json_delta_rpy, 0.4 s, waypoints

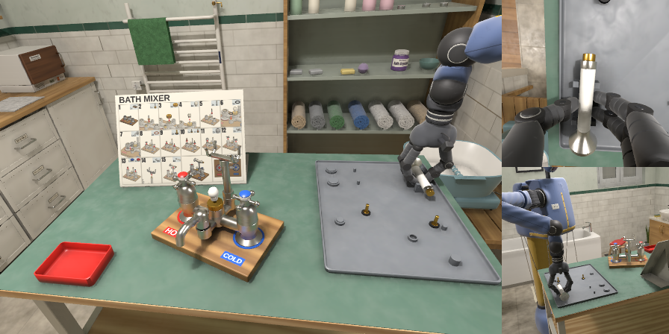R 688 -573 37, 0 0 -100, 52 86 0, 20, tips 0 -22 176, 15 21 177, -15 21 177. Base. Camera 227 146 552, 78 -31 -54, -40 -91 -6

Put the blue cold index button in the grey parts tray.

{"arm": {"grip": 0.25, "thumb": {"thumb_x": 0.0, "thumb_y": -9.4, "thumb_z": 0.0}, "index": {"index_x": 0.0, "index_y": 8.8, "index_z": 0.0}, "middle": {"middle_x": 0.0, "middle_y": 8.9, "middle_z": 0.0}}, "base": {"forward": 0.0, "left": 0.1, "turn_left": 0.0}}
